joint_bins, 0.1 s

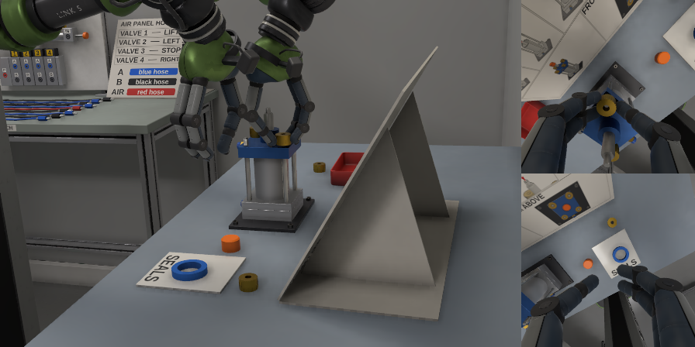R joints 6 6 98 34 -90 113, 521 -213 176, -3 -6 -100, -41 -91 7, 24, tips 0 -21 145, 12 20 146, -12 20 147. L joints -23 32 54 31 -105 61, 567 -32 148, 6 4 -100, -82 -57 -7, 17, tips 0 18 146, 12 -17 147, -12 -17 147. Torso joints 839. Base. Camera 836 -1016 387, -29 92 -28, 96 28 -5

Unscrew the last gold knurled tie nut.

128 128 128 128 128 128 47 128 128 128 128 128 128 128 128 128 128 128 128 128 128 128 0 128 120 124 128 135 125 128 135 126 128 128 128 128
